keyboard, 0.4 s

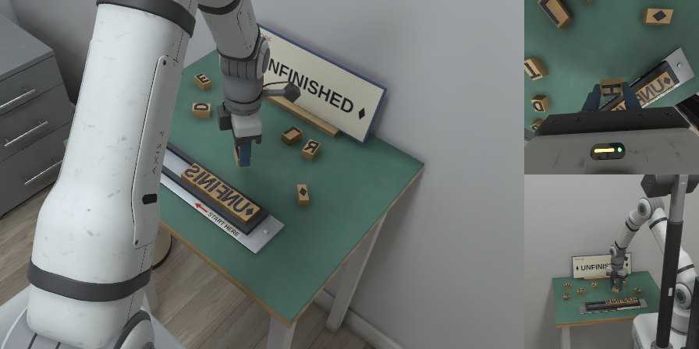R -6 678 651, 0 100 0, 22 0 -98, 39. Camera 745, 4 75 66, 100 -5 0

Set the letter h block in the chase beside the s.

> a72 s2 e31 x9
